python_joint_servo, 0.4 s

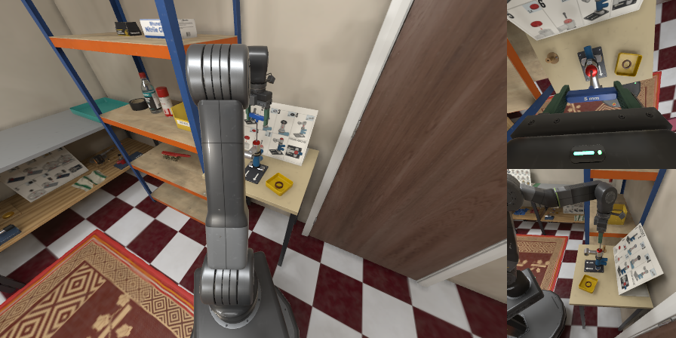R joints 16 33 53 0 94 35, 583 -218 291, 0 0 -100, -77 -64 0, 79. Torso joints 393. Base. Camera -80 -30 624, 72 -19 -67, -25 -97 0
arm.servo_j([0.273, 0.570, 0.932, 0.001, 1.634, 0.609])
arm.gripper.move(0.079)
torso.move(0.393)
base.move(0.000, 0.000, 0.000)

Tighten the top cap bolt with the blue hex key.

arm.servo_j([0.274, 0.572, 0.929, 0.002, 1.632, -0.325])
arm.gripper.move(0.069)
